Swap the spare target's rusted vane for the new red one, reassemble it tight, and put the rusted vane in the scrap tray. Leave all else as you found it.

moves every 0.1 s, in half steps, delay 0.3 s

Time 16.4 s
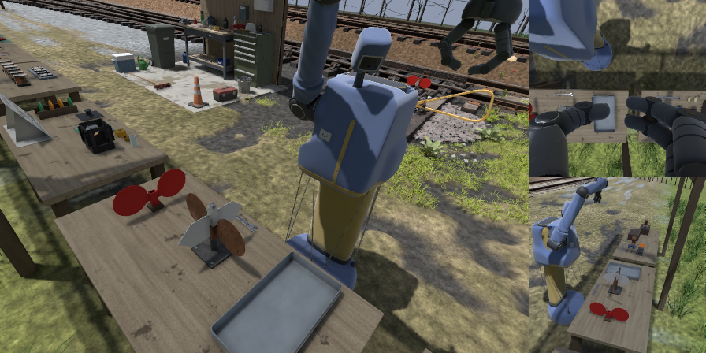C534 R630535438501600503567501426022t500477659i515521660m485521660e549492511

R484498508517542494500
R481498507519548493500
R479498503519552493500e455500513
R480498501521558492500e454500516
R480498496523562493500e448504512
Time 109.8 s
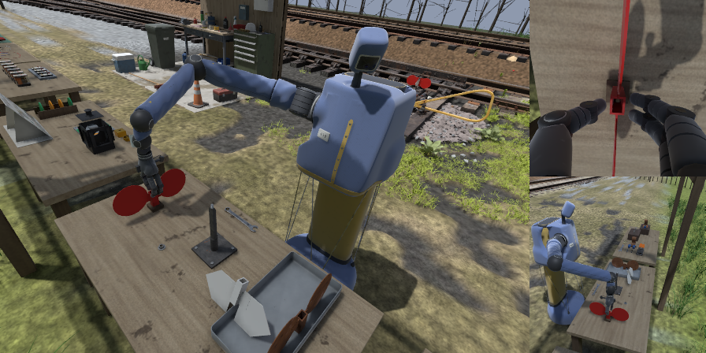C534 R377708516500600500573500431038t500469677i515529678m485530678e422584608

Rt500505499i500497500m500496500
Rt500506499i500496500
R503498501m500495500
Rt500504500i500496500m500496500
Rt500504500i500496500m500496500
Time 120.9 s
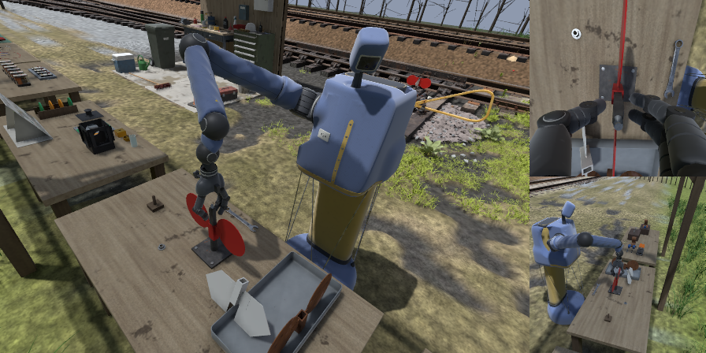C534 R459677452501600501569499573038t500469677i515529678m485530678e435551550

R561464434
R579492412e537494404
R591506404e542500390
R593506403499504498500e540508396
R590514407494518496500e526528409
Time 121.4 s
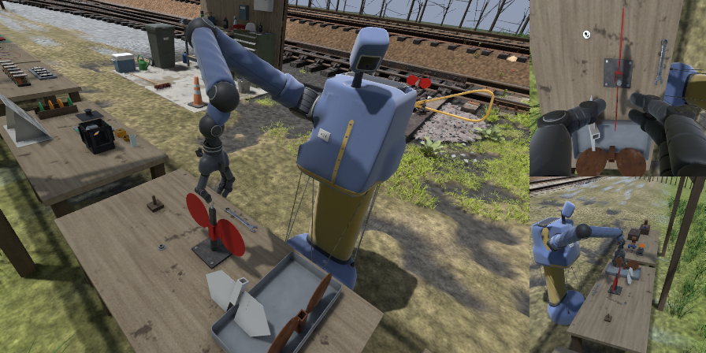C534 R466653444501600501569499573038t500469677i515529678m485530678e443539546

R581524411490534494500e511546428
R563534429485550492500e487560455
R548538443481564489500e469568482
R533540459478568491500
R523540471477568494500
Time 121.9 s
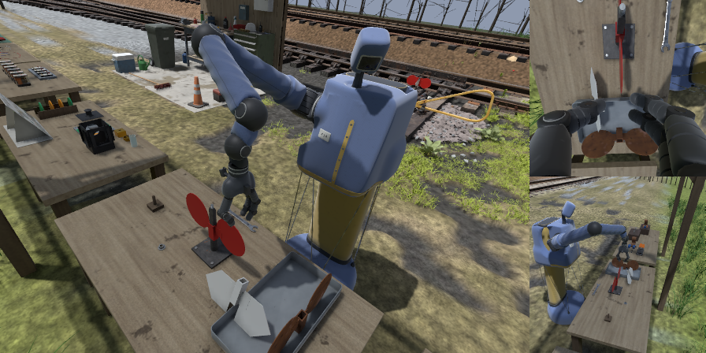C534 R488657419503600499577498563038t500469677i515529678m485530678e453542520

R518540478476570496500
R515540481477570498500e479546497
R514540484477568503500e492534484
R516538483478568504500e506528468
R515542481479568508500e523526446
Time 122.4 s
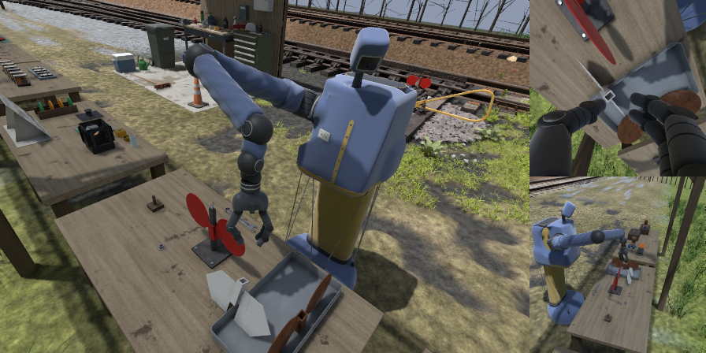C534 R497668407502598479600500509038t500469677i515529678m485530678e446557517

R513546480480566510500e539522430
R505556475485556510500
R496564473488542508500
R488560477494522505500
R486546485497508504500
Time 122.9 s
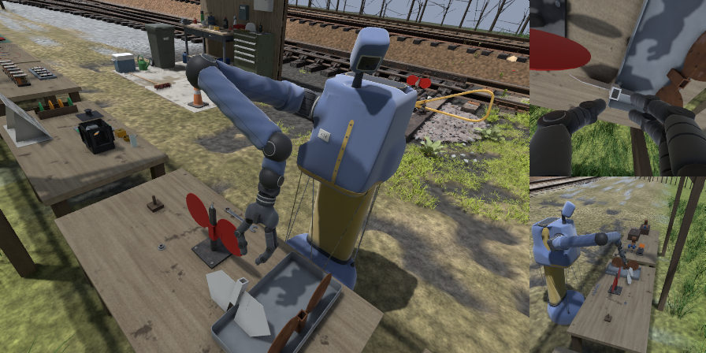C534 R499680401480592466586500449038t500469677i515529678m485530678e450563506

R492524493
hold
hold
hold
hold
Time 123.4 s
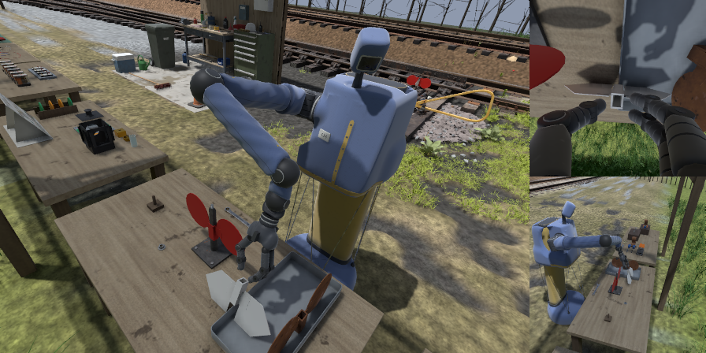C534 R497693396470589467574500433038t500469677i515529678m485530678e455572495

hold
hold
R491516491502504499500e503512492
R483534484502506499500
R484538481502504499500
R491530487
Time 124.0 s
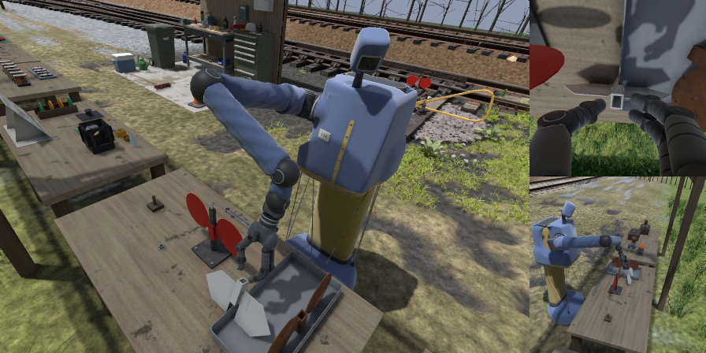C534 R497693396470589466574500433038t500469677i515529678m485530678e455572495

R496516493
hold
hold
Rt500504500i500496500m500495500
Rt500505500i500495500
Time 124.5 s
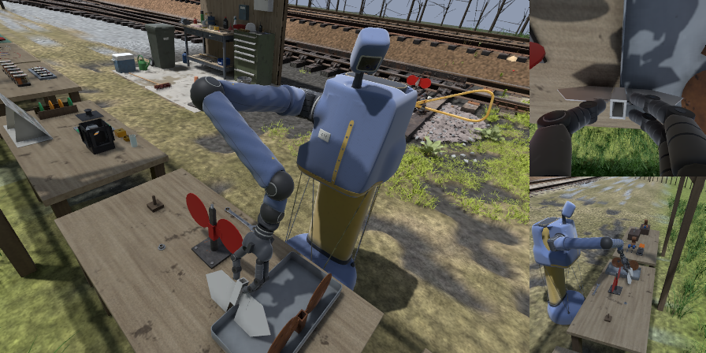C534 R493702392470590468572500431038t500469677i515529678m485530678e455578493

Rt500505500m500494500
Rt500505500i500495500m500494500
Rt500505500i500495500m500494500
Rt500505500i500495500m500498500
Rt500501500i500499500m500498499
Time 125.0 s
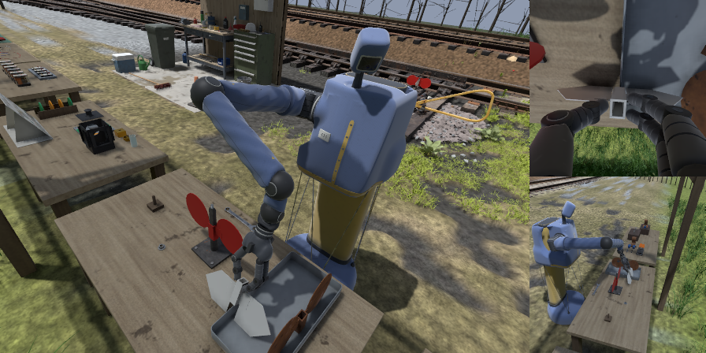C534 R493701393470590468572500431028t500474676i515525678m485524678e455578493

Rt500509497i500493498m500491497
Rt500519492i500485494m500483494
Rt500526487i500479491m500478491
Rt500525488i500480492
R502498499t500525488i500480492m500478491
R502498499m500478492
hold
R502500499
hold
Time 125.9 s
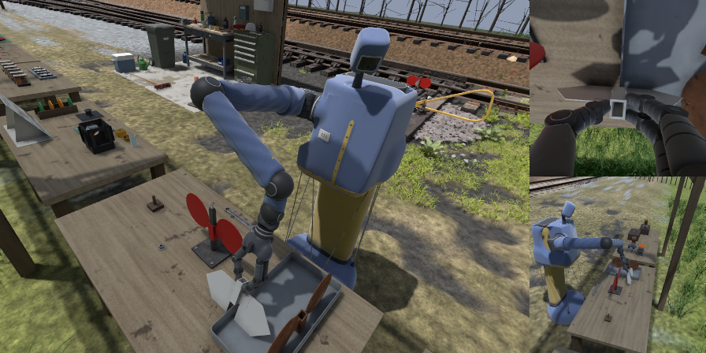C534 R493702393470590468572500431020t500479676i515521677m485521678e455578493

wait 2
R489490487512502492500
R477482476521502483500
R470480466524500477500
R470482466525500474500e510510484
R469484464527500473500e523508471
R471484463526500476500e538500459
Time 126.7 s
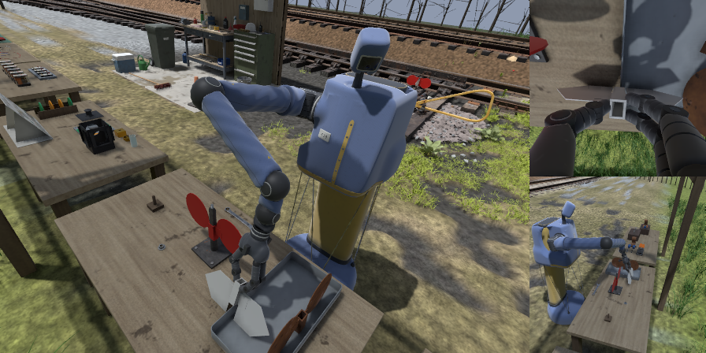C534 R491700390475593475572501431020t500479676i515521677m485521678e455578493

R477472471522500480500e545482460
R485450478513500487500e539470472
R493412490506500495500e535442489
R499378498502500499500e535416503
R504362503e534412510
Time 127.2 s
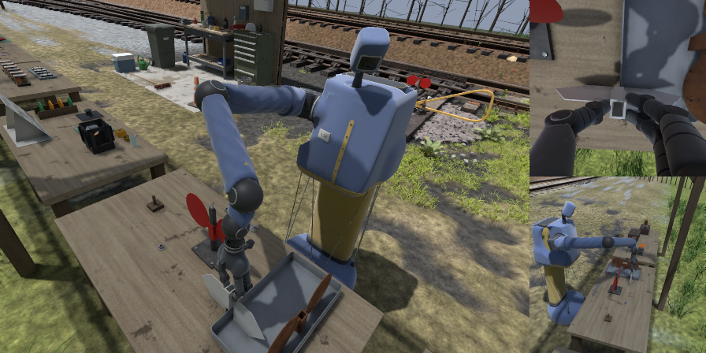C534 R483697382497600497572500431020t500479676i515521677m485521678e461578486

R504362500e533424508
R502368499e534434506
R502366499e537434506
R501368506502496499500e538434510
R502370517502488499500e537430517
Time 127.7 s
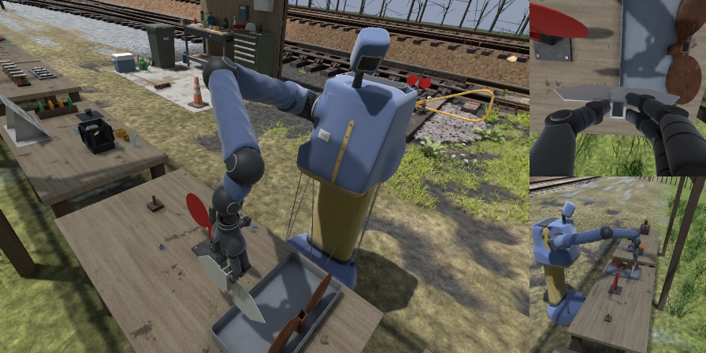C534 R482669381500600500572500431020t500479676i515521678m485521678e468558488

R494388541500470500500e522422540
R485412570501452502500e501426564
R480446590501440502500e480442577
R480472595502434499500e468456580
R480490595502432499500e466466579
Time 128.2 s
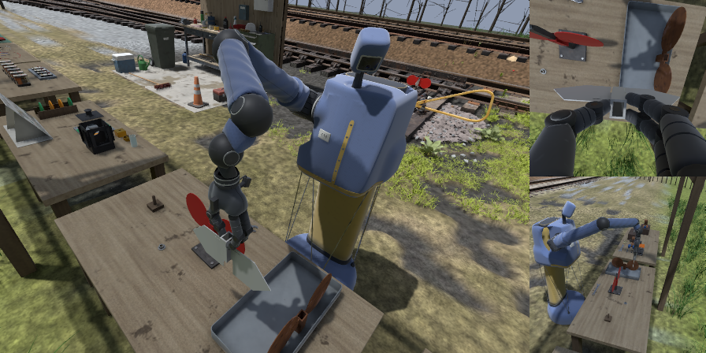C534 R481637385500600500579500439020t500479676i515521678m485521678e475538496

R481494592502430499500e468468580
R482494594503432501500e473472580
R483492596501432502500e476472583
R481492597500432500500e477474585
R482492594502432499500e480476581
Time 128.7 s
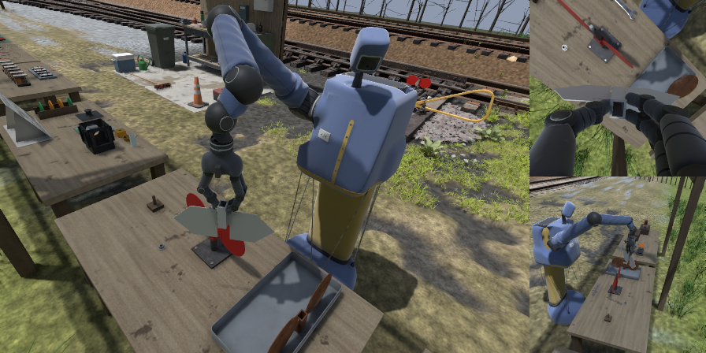C534 R475631409500600500600500494020t500479676i515521678m485521678e467525519

R481496592502434499500e483478578
R482502585502438499500e484484572
R482514567502454499500e483498555
R485528547501472502500e467526532
R487540529501488502500e451550513
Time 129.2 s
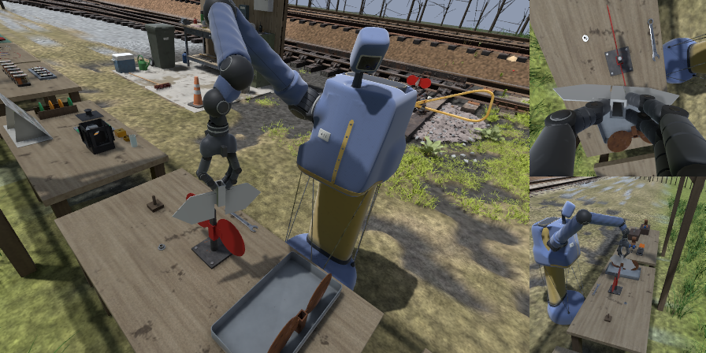C534 R469631434500600500584500554020t500479676i515521678m485521678e461517543

R486546518e457546503
R488542512502500499500e473532500
R495532512e482522500
R501514506e488514499
R504500503e495506498
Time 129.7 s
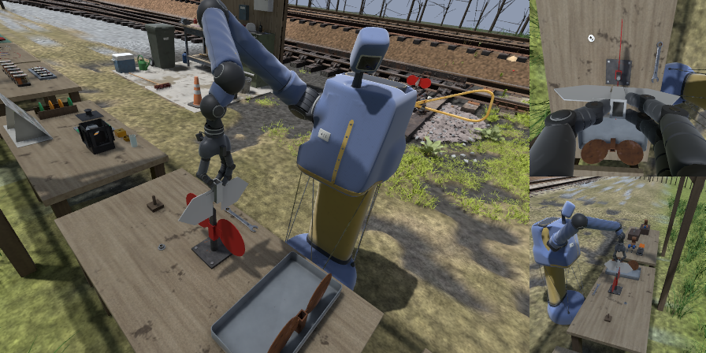C534 R464641446500600500569500572020t500479676i515521678m485521678e452523552

Re499502498
hold
R502492499
Rt500524489m500477490
hold
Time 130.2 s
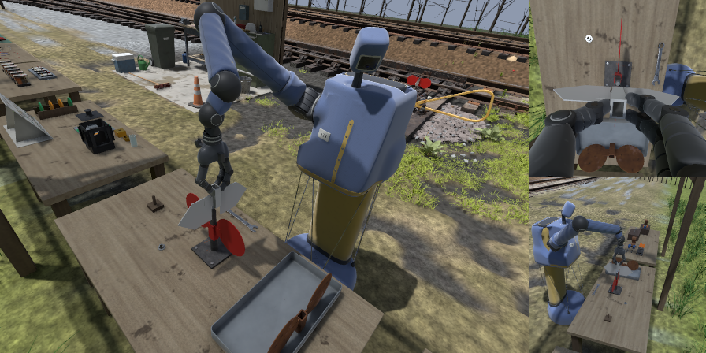C534 R463646448500600501569499573020t500479676i515521678m485521679e450526552

hold
R492494511499500498500
R480498519
R478510520499500498500
R487520513
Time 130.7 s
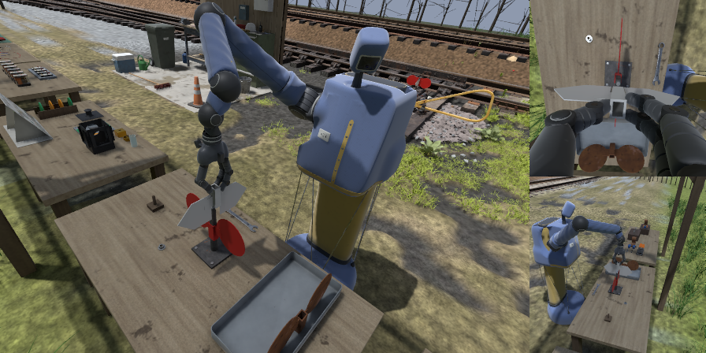C534 R463646448500600501569499572020t500479676i515521678m485521678e450526552

R498524505
R504522500e479530497
R504520498e474538497
R503516501e475536499
R503506501e484522499
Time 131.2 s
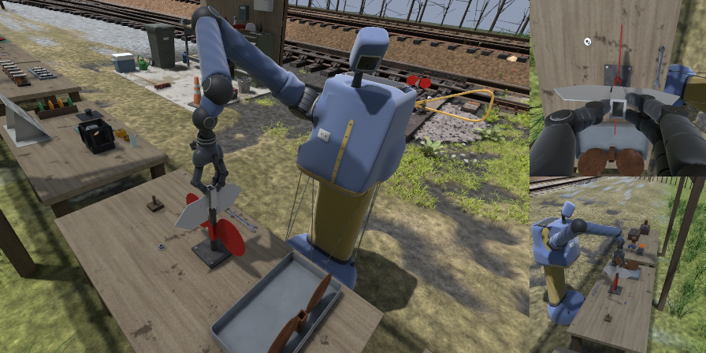C534 R458651451502600500569499573020t500479676i515521678m485521678e446530556

Re493510499
hold
hold
R503514501
R503536501e487524491
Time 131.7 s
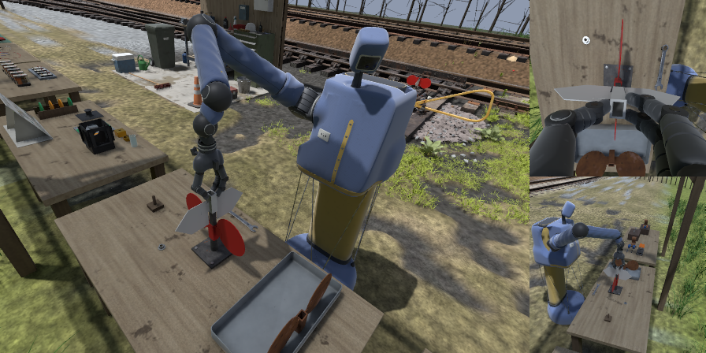C534 R459656451502600500569499573020t500479676i515521678m485521678e442536555

R502554499e482532486
R502556499e484532486
R503544501e486528489
R504528500e488522495
R504516500e492516497
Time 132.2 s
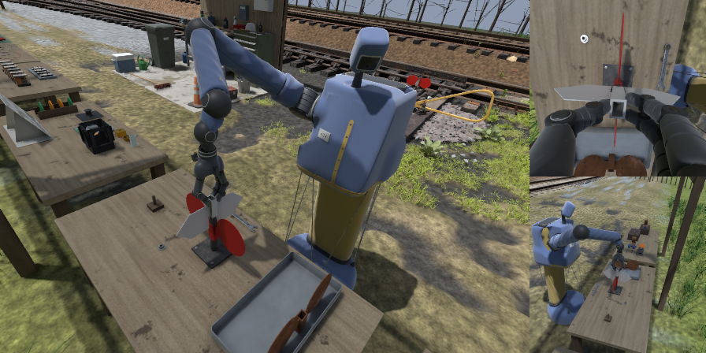C534 R459663451502600500569499573020t500479676i515521678m485521678e440540553

R503516501t500519492i500484494m500483493e494514496
Rt500506498i500495498m500494498e496508500
Rt500499500i500501500m500501500
Rt500498500i500502500m500502500
R502498499t500497500i500503500m500503500
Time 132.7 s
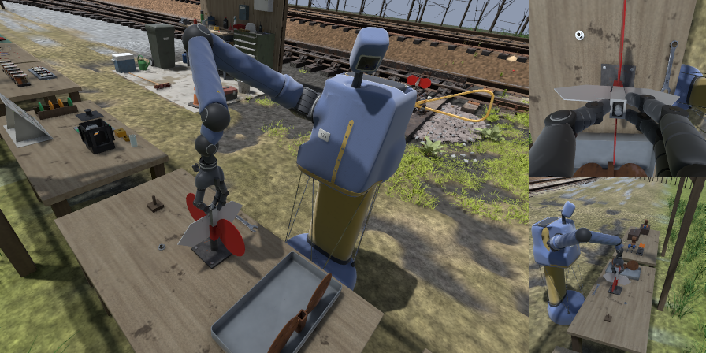C534 R459673451502600500569499573020t500479676i515521678m485521678e438545551

Rt500496500i500504500m500504500
Rt500493500i500506500m500507499
Rm500505499
Ri500503500m500503500
hold
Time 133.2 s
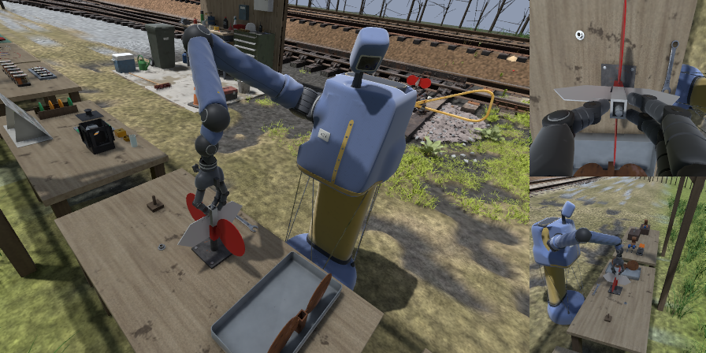C534 R459673451502600500569499573027t500475676i515525678m485525679e438545551

hold
hold
hold
R503496501t500500501
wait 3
R504478498
R504458498
R504440500e512474514
R505436502e514470515
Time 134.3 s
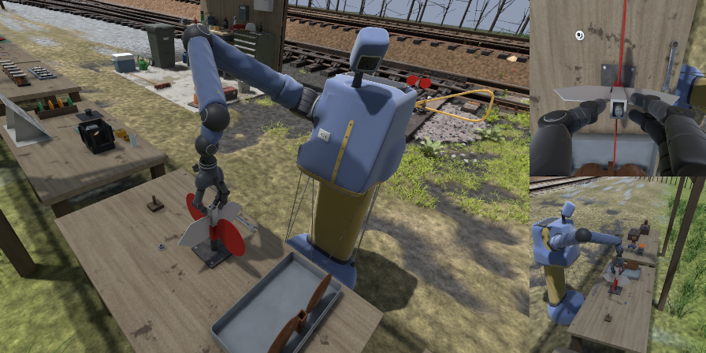C534 R459673451502600500569499573038t500469677i515530678m485530678e438545551

R503444501e511476513
R502460499e506486508
R502478499e504494503
hold
R504498500500500500500
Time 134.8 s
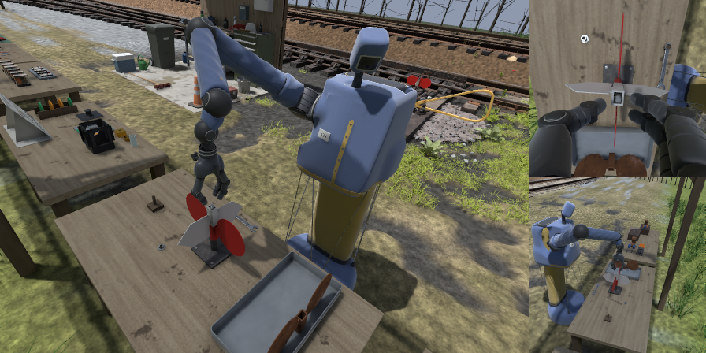C534 R459660451501600500569499573038t500469677i515530678m485530678e441538555

hold
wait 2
Rt500497501i500503501m500503501
Rt500482504i500517504m500517504
Rt500465505i500539505m500533504
Rt500451501i500547501m500550500
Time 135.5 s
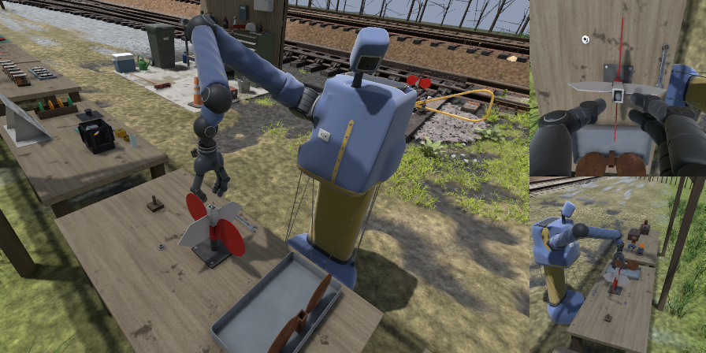C534 R459658451502600500569499573038t500469677i515530678m485530678e442537555

Rt500455496i500544496m500546496
Rt500473495m500530495
Rt500487495i500514496
hold
Rt500498499
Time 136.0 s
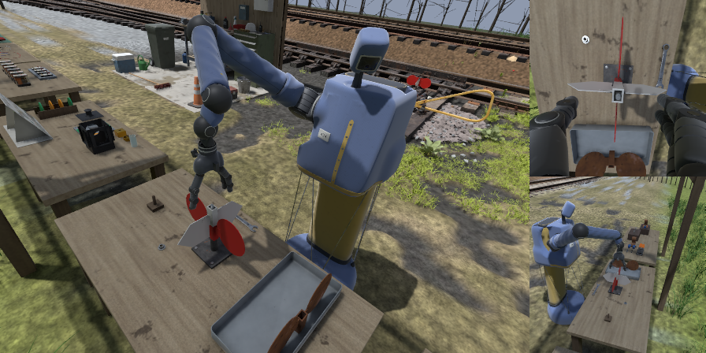C534 R459658451502600500569499573145t500415680i515582681m485583680e442537555

R491496500500492500500t500508500i500492500m500492500
R470496499500476500500t500513500i500488500m500488500
R445498501500456500500t500512500i500488500
R423498502501438502500t500509499i500489499m500490499e504492503
R410498502501428502500t500507500i500489500m500490500e514478497
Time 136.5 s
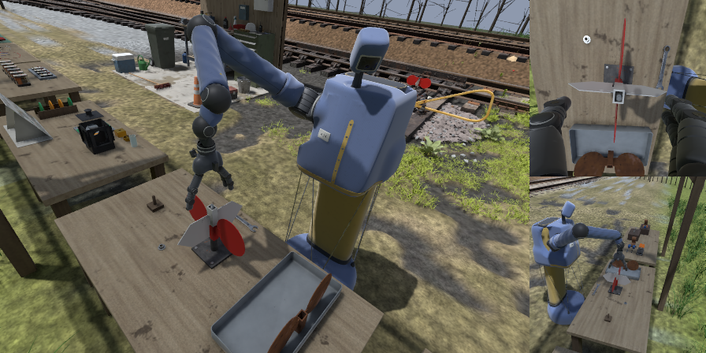C534 R457658451502600500565499576150t500413677i515586679m485585679e442537555

R404496500499424503500t500506500i500489500m500489500e520474490
R404496500499422503500t500506500i500488500m500489500e516482488
R403498501499420503500t500506500i500488500m500489500e510492484
R403502501499422503500t500507500i500488500m500489500e508496480
R404524500499424503500t500508500i500488500m500489500e502508472
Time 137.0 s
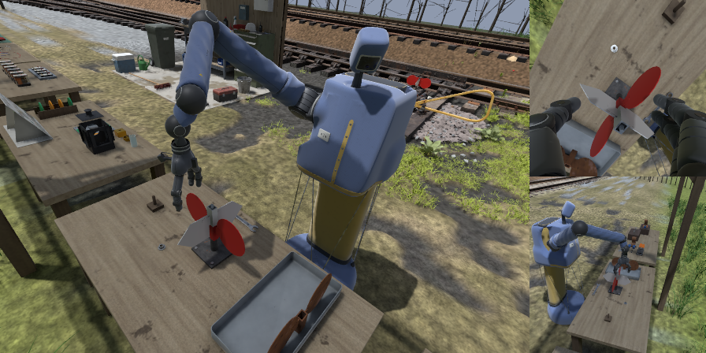C534 R435658451502600501511499599118t500427677i515568678m485568678e444533555

R404550500497424504500t500509500i500488500m500489500e488530470
R425580501499438503500t500509500i500488495m500489498e457572481
R452604502499458503500t500509500i500488489m500488493e429614497
R477620503499480503500t500509500i500487483m500488488e432620498
R495624503t500509500i500489487m500487484
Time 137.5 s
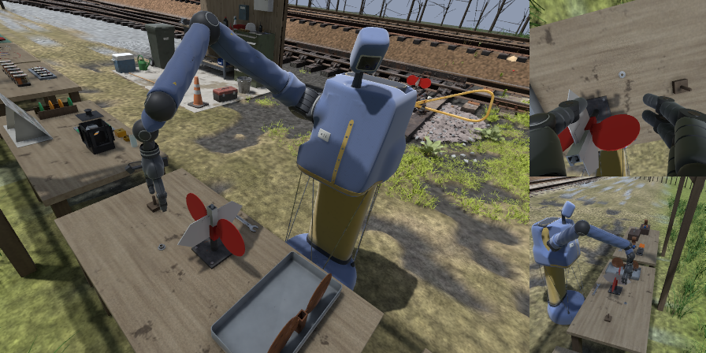C534 R409665452501600501445500583090t500439677i515549678m485552678e446533549

R504620500498498501500t500511493i500490492m500489488
R508620498t500512489i500490498m500490494
R504618500t500512484i500494499m500491498e468596485
R503612501t500512488i500495500m500494500e461618497
R503590501t500509493i500495500m500495500e463616507
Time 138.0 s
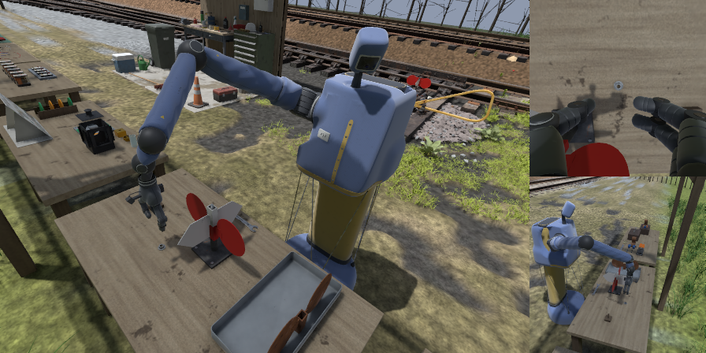C534 R404697452501600501433500574055t500454674i515531660m485532661e433558547

R503562501t500507497m500496500e474590511
R503530501t500505499e487554504
Rt500505500
R504496500t500503500
Rt500505499i500497499m500497499
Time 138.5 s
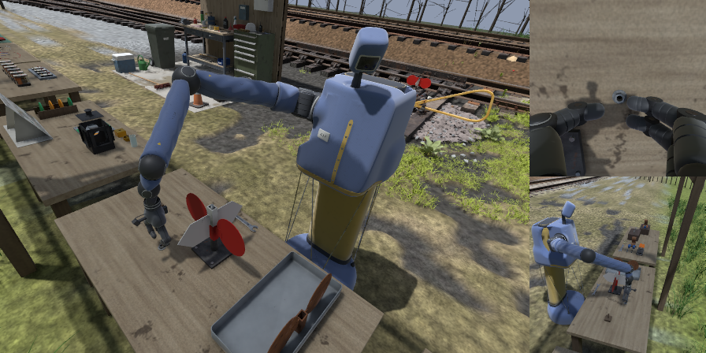C534 R404722452501600501433500574031t500470659i515522660m485523660e425582547

Rt500504500i500500499m500499500
Rt500504499i500497499m500497499
Rt500501500i500501500m500501500
hold
Ri500502501
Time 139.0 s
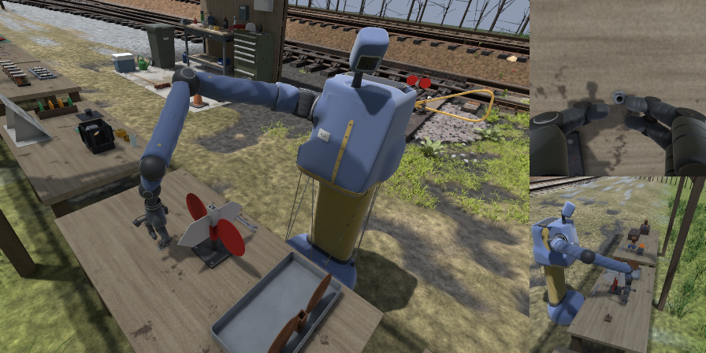C534 R404722452500600500433500574022t500476658i515520659m485521660e424584547

hold
R503498501
R502510499500508500500e495528498
R500526500500520500500e489556501
R498538501500526500500e489562501
R499540503501528502500
R500532500499520503500
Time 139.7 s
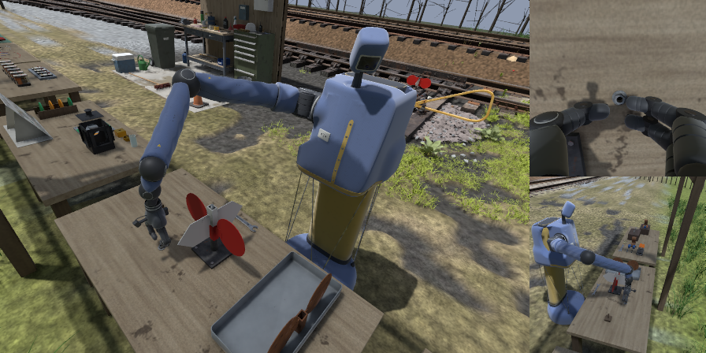C534 R404724452501600500436500577022t500477658i515521660m485522660e424586548

R502522499498510501500t500502500i500498500m500499500
R503512501500504500500t500505500i500495500m500495500
R503504501
R502500499t500504500i500495500m500495500
Rt500503500i500495500m500495500
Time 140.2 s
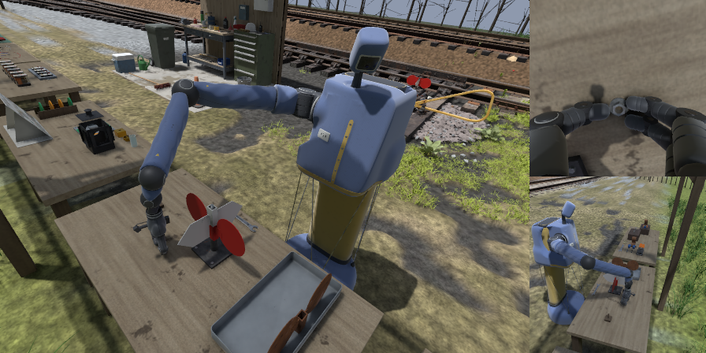C534 R403733452500600500451500587021t500478658i515521660m485521660e422596548

Rt500503500i500495500m500495500
R503498501t500503500i500495500m500495500
Rt500498500i500495500m500495500
Ri500494500m500500499
Rm500501500
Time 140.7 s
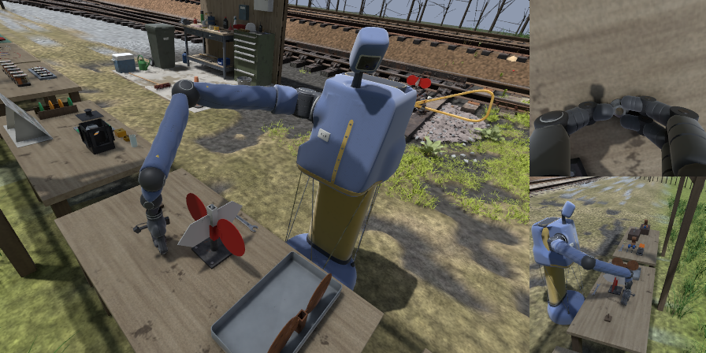C534 R403734452500600501451500587009t500483659i515514660m485514660e422597547

Rt500504499i500500499m500499499
Rt500506498i500499498m500497499
Rt500507497i500498497m500495498
Rt500504499i500497498m500497499
R503488501
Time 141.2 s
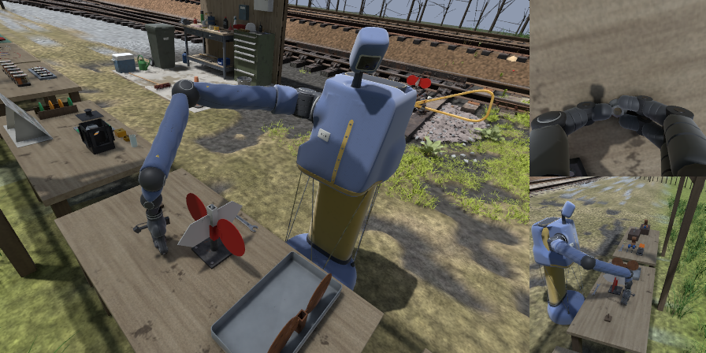C534 R403734452500600500451500587008t500481659i515511661m485513660e422597547

R503476501
R502456499m500496498
R502438499t500503498
R503412501
R504390500
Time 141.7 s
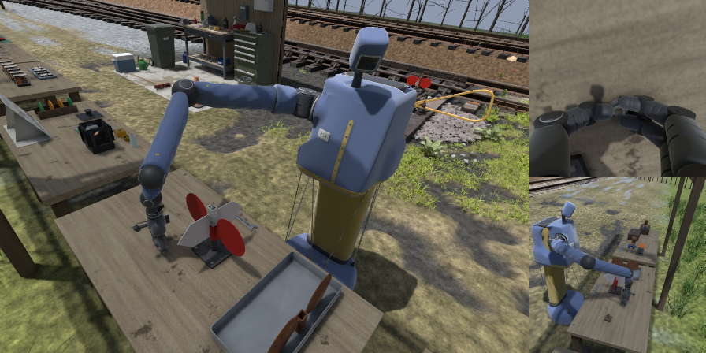C534 R403731452500600501451500587007t500483659i515511660m485513660e422596548

R504374498t500504498
R504372498t500505498i500496498e512436507
R504368498e515432508
R503370501m500495498e516436505
R505372502502498499500e518440505
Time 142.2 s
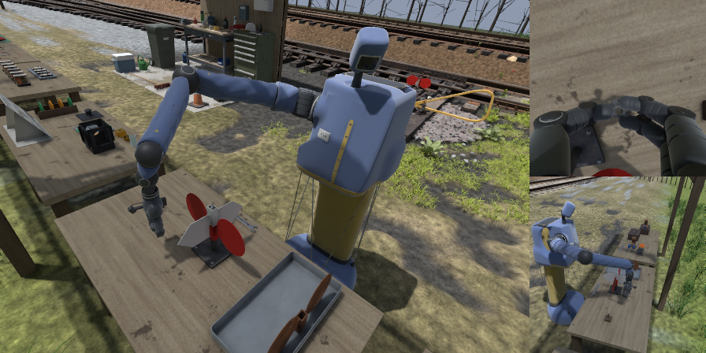C534 R403705452500600500451500587007t500483658i515511660m485513660e423584553

R512372501502494499500e520440504
R535382503502478499500e521440505
R563398507500460500500e520442513
R595428511501440502500
R614460515502424499500
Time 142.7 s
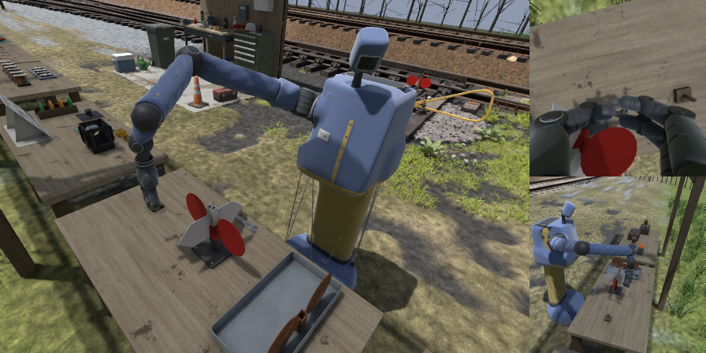C534 R405672452500600500448500585006t500483658i515511660m485513661e427565557

R624484517502418499500e524448508
R626496516502416499500e529444504
R629498517502416499500e521460501
R624500517501418497500e513476498
R603504509501432497500
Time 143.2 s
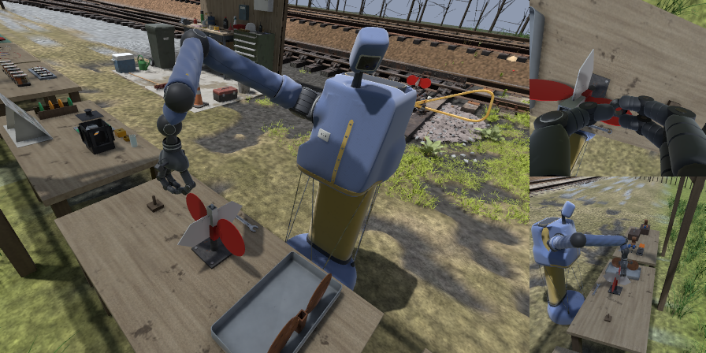C534 R431659456499600500408499539006t500483658i515511660m485513661e433551562

R578508499501452497500
R549514487501472497500
R526516476501488497500
R512510479
R506502490
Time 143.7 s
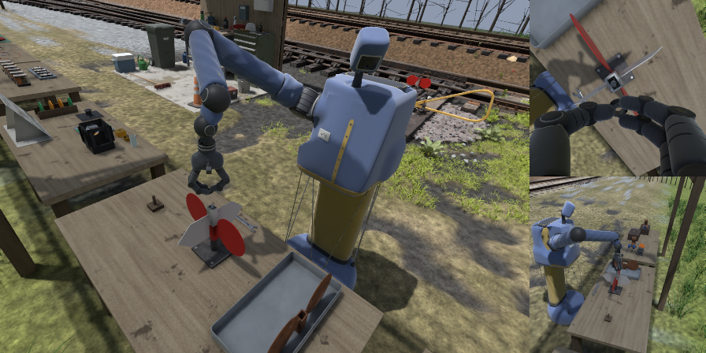C534 R457660458499600500402499481006t500483658i515511660m485513661e437542561

hold
hold
hold
hold
hold
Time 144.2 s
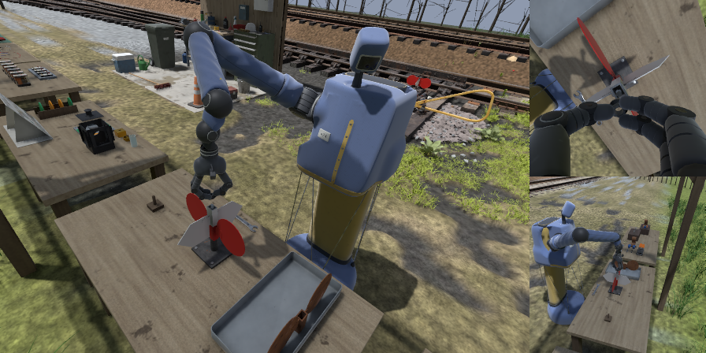C534 R459663455500600500402500478006t500483658i515511660m485513661e437543557

R505508491498500505500
R508518485497500513500
R509524482496500515500
R508520485496500511500
R505516493496500506500
R504512498
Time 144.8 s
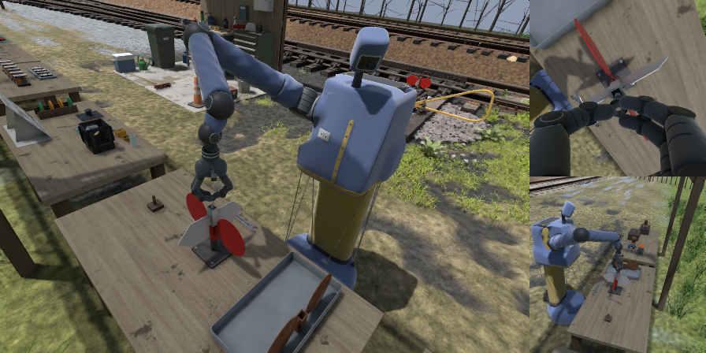C534 R459665453496600499403496478006t500483658i515511660m485513661e438543554

R503508501
R502506499
hold
hold
R503500496500540500500t500505498i500496498m500494497e502504486
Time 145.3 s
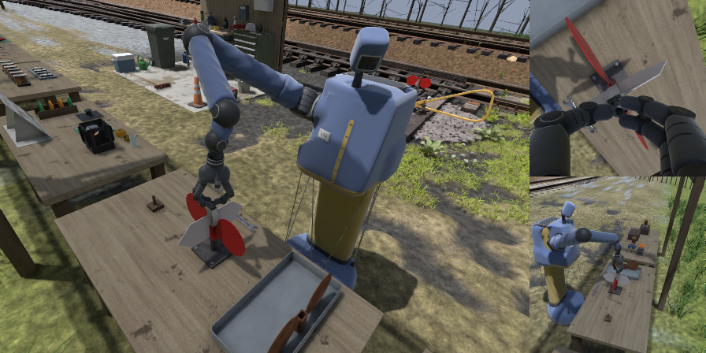C534 R459670451491600497403491478006t500483658i515511660m485513661e438545551

R501500497500582500500t500506498
R500500496500602500500
R500500496500606500500
R498500496500606500500e495524480
R498500496499606498500m500494496
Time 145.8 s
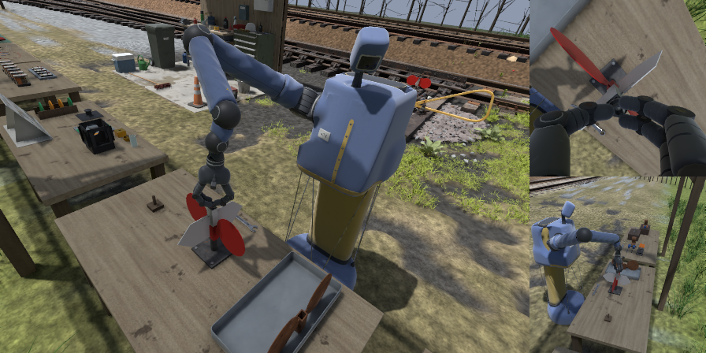C534 R459670451490600500401490506006t500483658i515511660m485512660e438545548

R498500496497606499500
R497500499497608499500e482532504
R497500499496606497500
R497500499496604500500
R498500501496604500500e480530519
